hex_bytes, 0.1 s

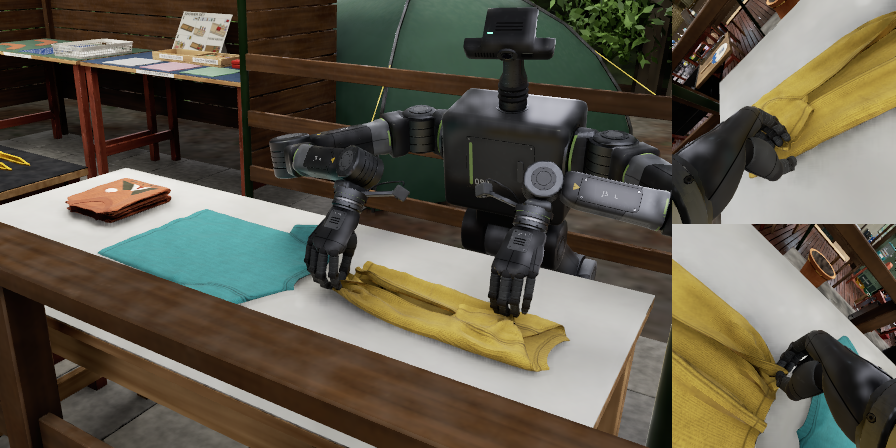R 11 576 1176, 3 100 6, -55 6 -83, 3, tips 16 42 120, 21 58 123, 4 62 124, -13 62 122, -28 64 109. L 308 571 1083, 5 100 7, 55 -9 83, 25, tips 15 -27 124, 21 -67 125, 4 -67 125, -13 -67 122, -28 -69 110. Base. Camera 600, 0 36 93, 100 -1 0

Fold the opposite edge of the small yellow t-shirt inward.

8027F88067C18147FDFFF7FE8098107FD7EE8098007EA8058007E28007FF7D5800800800800800800800BDE800800800800800800800800800800800800800800800800800800
